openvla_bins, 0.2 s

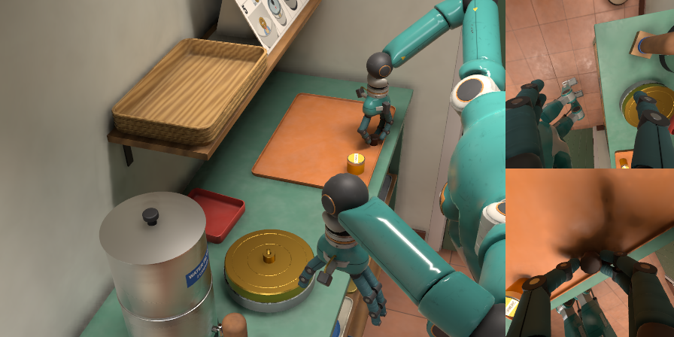R 357 -94 1830, 5 80 60, 82 -38 43, 28, tips 0 -23 145, 12 22 146, -12 22 146. L 156 228 1103, 6 79 61, -84 -30 46, 126, tips 0 75 145, 12 -74 147, -12 -74 147. Camera 1087, -6 -79 -61

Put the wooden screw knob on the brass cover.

128 128 128 128 128 128 22 128 130 128 128 126 128 128 126 128 128 128 128 128 128 128 255 128 128 128 128 128 128 128 128 128
